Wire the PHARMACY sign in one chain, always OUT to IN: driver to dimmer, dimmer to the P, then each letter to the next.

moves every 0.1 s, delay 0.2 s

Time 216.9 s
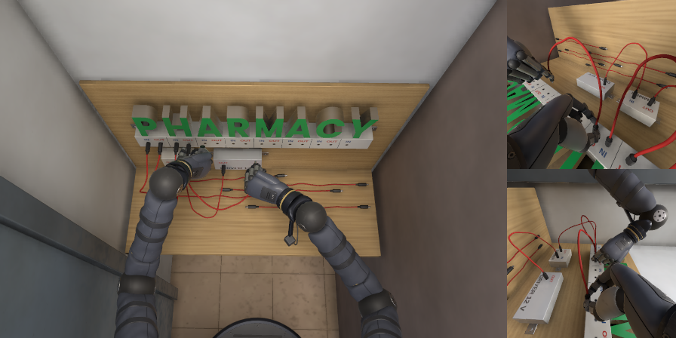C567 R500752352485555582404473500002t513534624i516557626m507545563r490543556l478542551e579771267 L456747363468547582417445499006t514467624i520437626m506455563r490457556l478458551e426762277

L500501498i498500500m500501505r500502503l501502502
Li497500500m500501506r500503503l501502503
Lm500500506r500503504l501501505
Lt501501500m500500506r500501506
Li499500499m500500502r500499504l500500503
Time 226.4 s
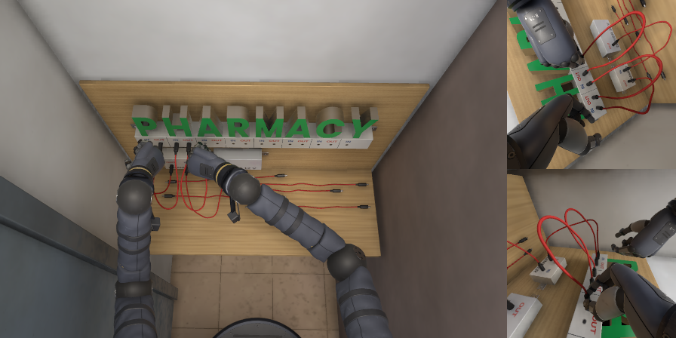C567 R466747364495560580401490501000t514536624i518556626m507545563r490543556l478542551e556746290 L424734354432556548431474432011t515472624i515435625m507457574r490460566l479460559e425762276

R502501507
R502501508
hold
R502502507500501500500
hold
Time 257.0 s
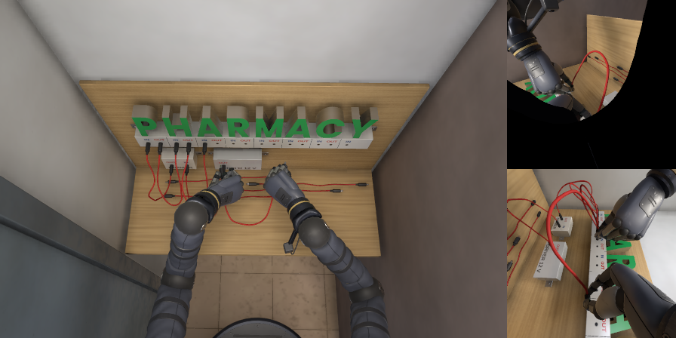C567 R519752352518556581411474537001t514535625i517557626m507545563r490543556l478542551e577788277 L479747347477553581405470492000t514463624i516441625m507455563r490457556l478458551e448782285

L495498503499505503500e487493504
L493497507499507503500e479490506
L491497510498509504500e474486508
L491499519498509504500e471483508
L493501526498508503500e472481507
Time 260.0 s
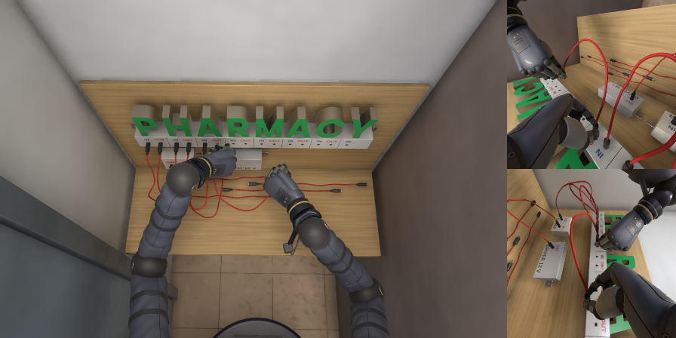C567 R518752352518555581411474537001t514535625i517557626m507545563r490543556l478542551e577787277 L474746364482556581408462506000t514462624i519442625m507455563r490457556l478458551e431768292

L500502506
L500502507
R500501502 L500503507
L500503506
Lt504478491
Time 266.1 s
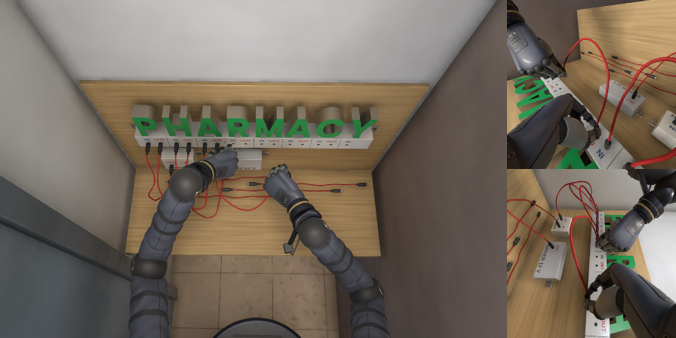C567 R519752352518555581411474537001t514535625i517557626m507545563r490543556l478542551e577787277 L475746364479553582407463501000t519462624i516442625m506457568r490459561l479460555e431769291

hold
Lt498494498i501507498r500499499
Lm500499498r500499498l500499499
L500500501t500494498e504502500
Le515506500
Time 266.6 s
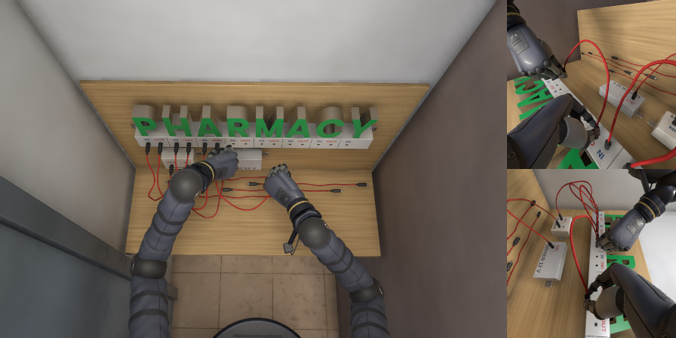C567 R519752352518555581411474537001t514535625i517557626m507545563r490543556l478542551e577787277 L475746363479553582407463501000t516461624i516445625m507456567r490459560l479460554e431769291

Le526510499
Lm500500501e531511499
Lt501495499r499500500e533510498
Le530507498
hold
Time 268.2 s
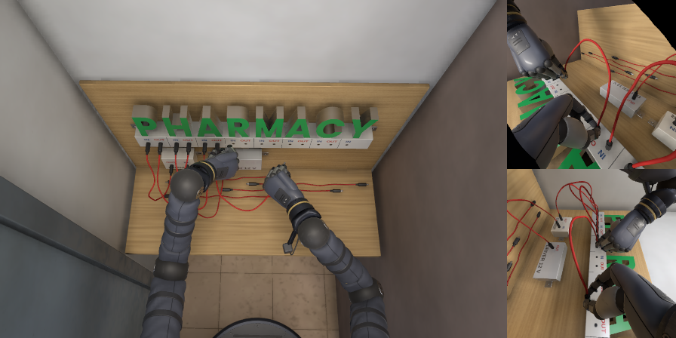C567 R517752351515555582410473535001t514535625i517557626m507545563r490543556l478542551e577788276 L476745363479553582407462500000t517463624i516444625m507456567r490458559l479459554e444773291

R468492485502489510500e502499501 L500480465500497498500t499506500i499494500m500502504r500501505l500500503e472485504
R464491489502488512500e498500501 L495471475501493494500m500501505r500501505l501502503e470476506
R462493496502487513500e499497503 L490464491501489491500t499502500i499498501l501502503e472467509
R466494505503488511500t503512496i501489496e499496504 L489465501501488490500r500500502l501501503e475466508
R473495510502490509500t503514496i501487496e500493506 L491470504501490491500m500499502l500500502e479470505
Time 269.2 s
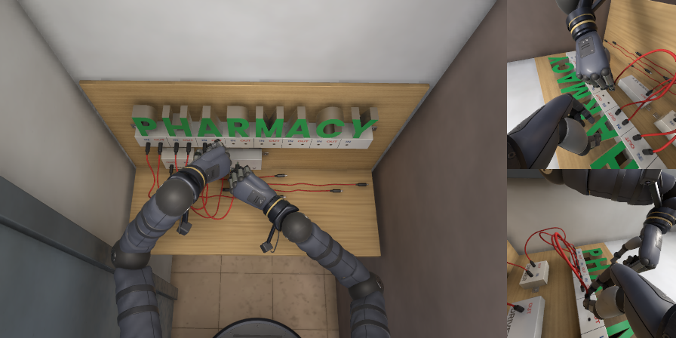C567 R489746349473548583417444505001t515536625i517557626m507545563r490543556l478542551e577784280 L471721353471556578404480478010t515471624i515435626m507456574r490460566l478461559e423751296

Ri501490497
Rt501511497
Le511507502
Le523513503
Le528515503
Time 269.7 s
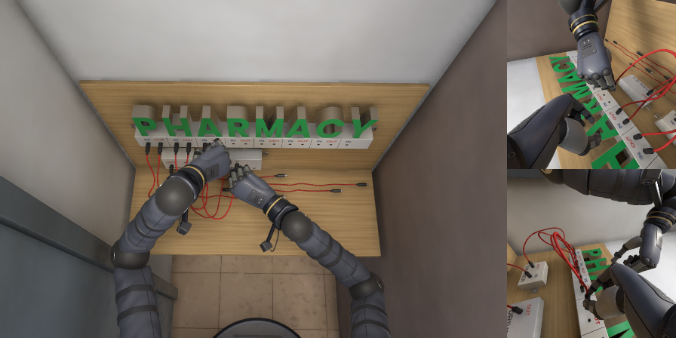C567 R489746349473548583417444505001t514535625i516558626m507545563r490543556l478542551e577785280 L471721353471555578404480478010t515471624i515435626m507456574r490460566l478461559e425752296

Le528513502
hold
hold
R499500499
hold
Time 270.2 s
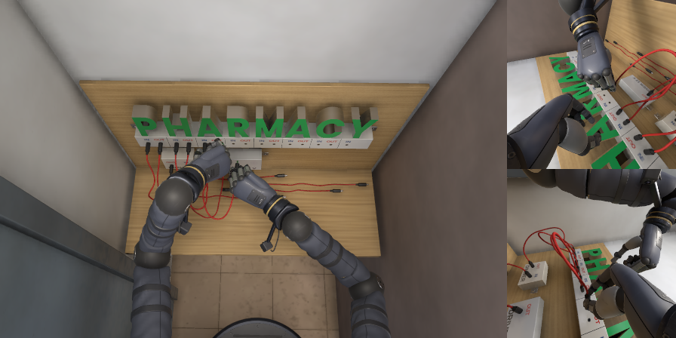C567 R489746349473548583417444505001t514536625i516558626m507545563r490543556l478542551e577784280 L471721353471555578404480478010t515471624i515435626m507456574r490460566l478461559e435757297

hold
R498500505500499501500 L499495500501498498500
R496500511500498501500 L497489500501497496500e497493502
R493500517501497502500 L495483501501495494500e493486503
R492501520501497503500 L494481502501493494500e489481503
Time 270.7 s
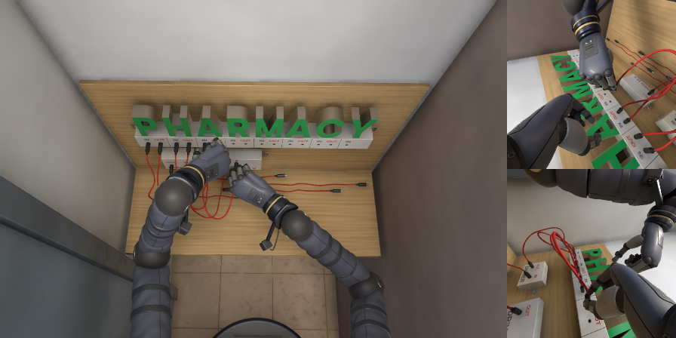C567 R488746352471548583417444504001t514536625i516558626m507545563r490543556l478542551e577784281 L471718353471556578404483476010t515471624i515435626m507456574r490460566l478461559e434756298

R494501520 L494481502501494495500e486480502
R498502517 L495484502501495495500e487482501
R500501510 L497490501e491490500
hold
hold
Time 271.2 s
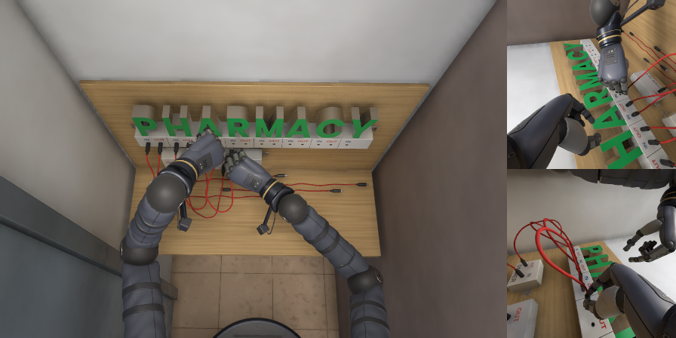C567 R485747361468547582419441501001t514536625i516558626m507545563r490543556l478542551e576780284 L468710354468557575406492467010t515471624i515435626m507456574r490460566l478461559e428747299

L500500500
L500500500500499500500
Rt501511497i502488496
R501499501500499500500t501512496i502487495
R503499503499498500500t501513496
R503499503
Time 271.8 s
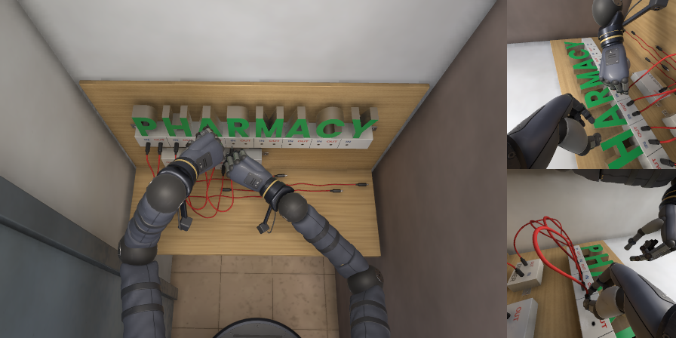C567 R485747361467546582419441501001t514535625i516557626m507545563r490543556l478542551e576780284 L468710354468557575406492466010t515471624i515435626m507456574r490460566l478461559e428747299

R502499503499499501500i502488496
R501500504
R501500505
R501501505
R501500504t502516495i503485495
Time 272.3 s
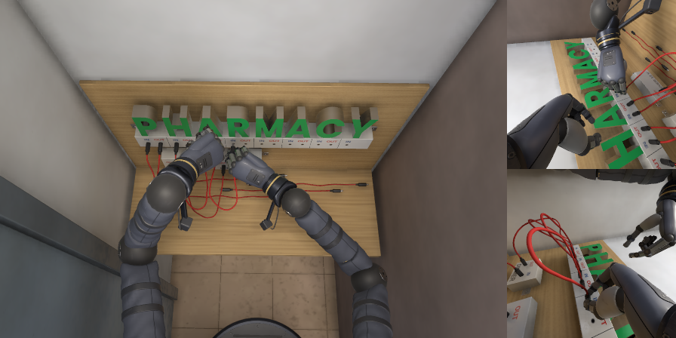C567 R486747363465548581419441500001t513535625i516557626m507545563r490543556l478542551e578778285 L468710354468557575406492466010t515471624i515435626m507456574r490460566l478461559e428747299

R501500504t502518493i503483493
Rt502521492i503481492
R500501503t502523491i503479490
Rt503525490i504477489
Rt503526490i505476489
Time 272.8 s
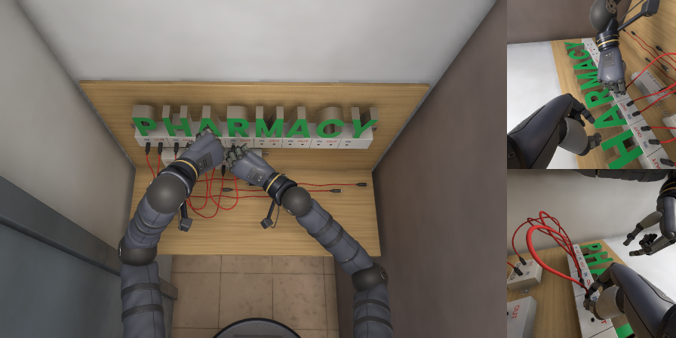C567 R486746363465547581420441500000t514536624i516556626m507545563r490543556l478542551e578777285 L468710353468557575406492466010t515471624i515435626m507456574r490460566l478461559e428747299

R500501504
R499501505t503525490
R500502507
R501502508
R501502509
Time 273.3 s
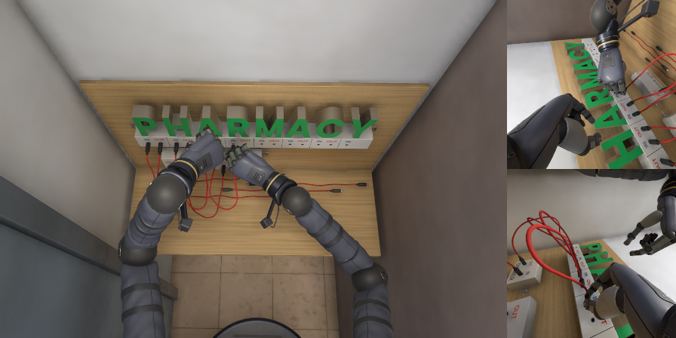C567 R486747364465547581420441500000t514536625i516556625m507545563r490543556l478542551e578777285 L468710353468557575406492466010t515471624i515435626m507456574r490460566l478461559e428747299

hold
R501502508
hold
hold
hold
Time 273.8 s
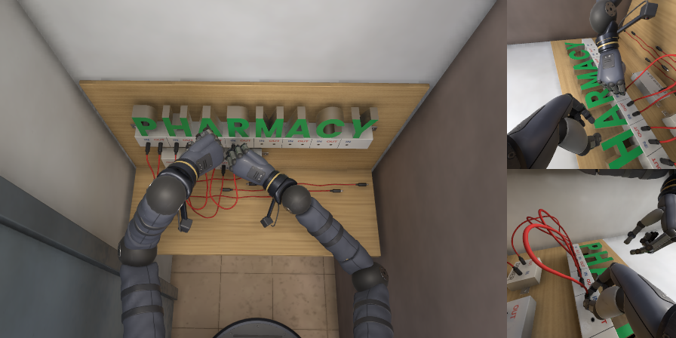C567 R486746364465547581420441500000t514536625i516556625m507545563r490543556l478542551e578776285 L468710353468557575406492466010t515471624i515435626m507456574r490460566l478461559e428747299

R500502505t501520493i503482493
R500501502500500500500t500507498i501494498
R500500501t500499500i500501500
R500500500t501498500i500502500
R500500497501501500500t501497500i500503500
R499501494t500496500i499504500
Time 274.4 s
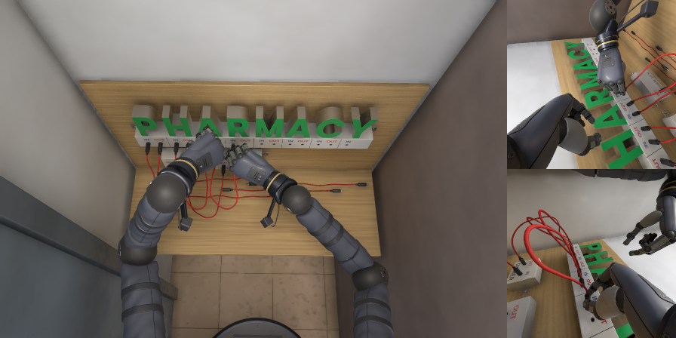C567 R486746364465547581420441500003t514534625i516558626m507545563r490543556l478542551e578777285 L468710354468557575406492466010t515471624i515435626m507456574r490460566l478461559e428747299

R498501492501501500500m500498503r500498504l500498504
R499501493t500498500m500499504r500499503l500499503
Rt501500500m500499508r500498507l501498506
R500500499500501500500r500500504l500500503
Rm500500503r500500504l500500503
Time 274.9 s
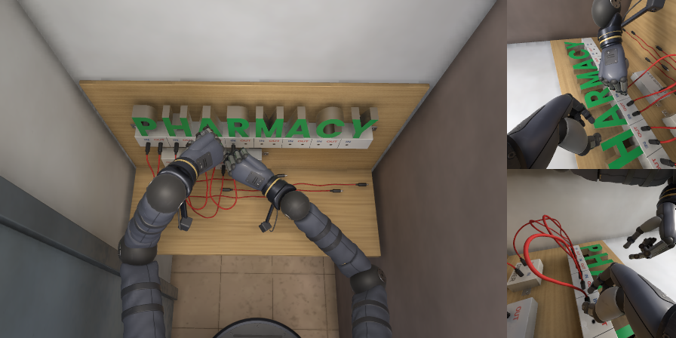C567 R486747361466546582420441500008t514530625i515562626m507544567r490542560l478540554e577779284 L468710354468557575406492466010t515471624i515435626m507456574r490460566l478461559e428747299

Rm500500502r500500502l500500502
Rt500506500i501494500m500500503r500499504l501499503
R499501499i501493500r500499503
R499502499t500506500i501493500r500499502
Rt500506499i501493499
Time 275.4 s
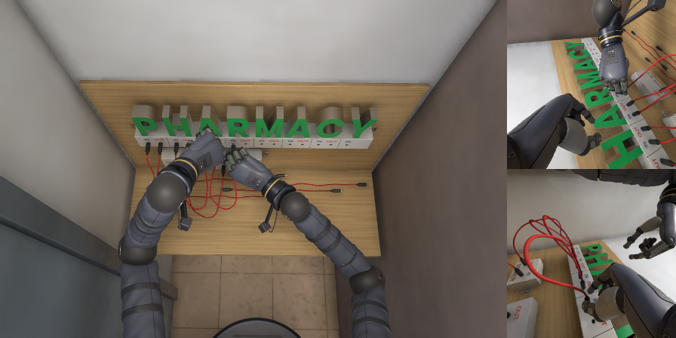C567 R486747361467546582420441501002t515534625i516558626m507543573r490541566l479539559e577780283 L468710354468557575406492466010t515471624i515435626m507456574r490460566l478461559e428747299

Ri501495498
Rt501508497i501492497m500500498r500500498l500500499
Rt501509497i501492497m500500497r500500497l500500497
R500499501t502511496i502489496
R500498503t501512496i502488496m500500497r500500497
R501498504t501513496i502487496m500500497r500500497l501501498
R501499506t501514495i502486495m500500497l501501498
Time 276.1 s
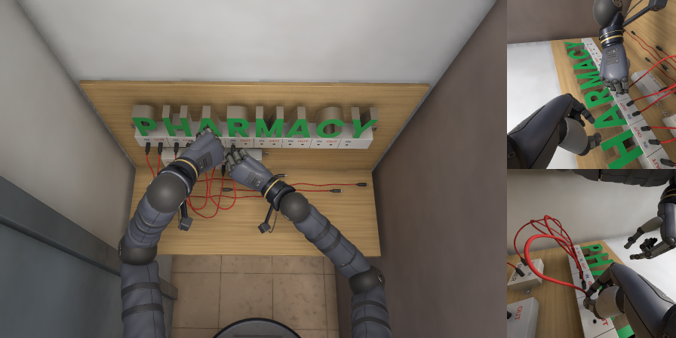C567 R486747361467547582420441501000t515537624i516554625m507544571r490540563l478539557e577780283 L468710354468557575406492466010t515471624i515435626m507456574r490460566l478461559e428747299

R502501508501500499500t501515495i503485494m500500497r500500497l501501498
R502501509t501517494i503485493m500500497l500500498
Rt500512496i502490496m500500497r500501497l500500498
R502502508t499508498i500493498m500501499r500501499l500501499
R502502508500501500500m500500501
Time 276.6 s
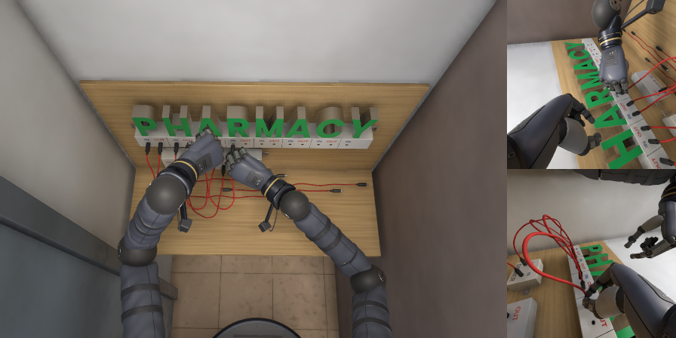C567 R486747362466546582419441500000t518537624i518553625m507544566r490540560l479540554e577779284 L468710353468557575406492466010t515471624i515435626m507456574r490460566l478461559e428747299

Rm500500502r500501501l500500501
hold
hold
R503501510t498509497m500500501r500500501l500500501
R504501511
R505501512
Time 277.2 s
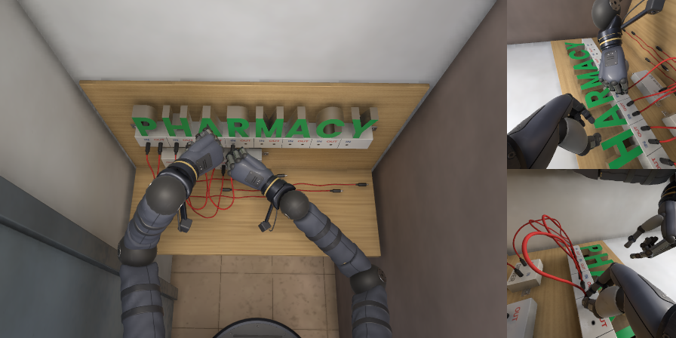C567 R486747362466546582419441500000t518537625i517553626m507544567r490542560l478540554e577778284 L468710353468557575406492466010t515471624i515435626m507456574r490460566l478461559e428747299

R505502514
R505503515 L500502504
R505504515
hold
hold
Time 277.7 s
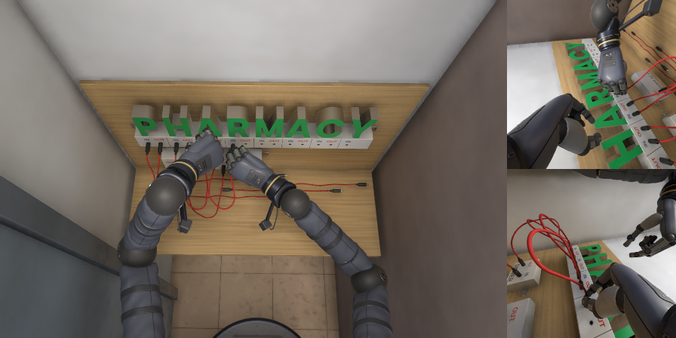C567 R486746362465546582420441499000t519538624i517554626m507544568r490541560l478541555e577777285 L468709352468557575406492466010t515471624i515435626m507456574r490460566l478461559e428747299

R505506516
R506506517
R506507518
hold
R504506515
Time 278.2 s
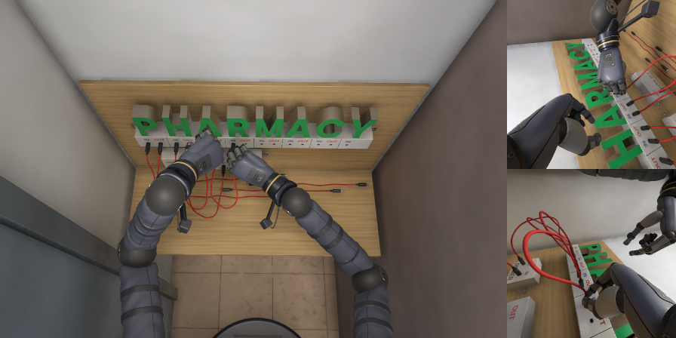C567 R487746363465546582420440499000t518537624i517554626m507544568r490541560l478541555e578777285 L468709352468557575406492466010t515471624i515435626m507456574r490460566l478461559e428747299

hold
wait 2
R503504511
R502503507
R501502503
R500500500
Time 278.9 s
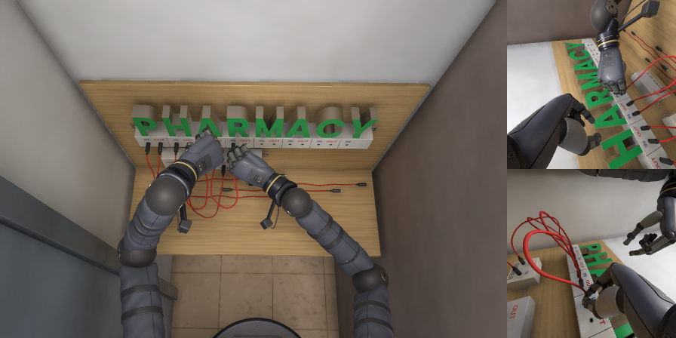C567 R486746363466546582419441500000t517537624i517554626m507544568r490541560l478541555e578777285 L468710353468557575406492466010t515471624i515435626m507456574r490460566l478461559e428747299

R500500499i501491497
R500499498
Rt500510497i501490496m500500499r499500499l501500499
Rm500500498r499501498l500500498
Rt501507499i501494498
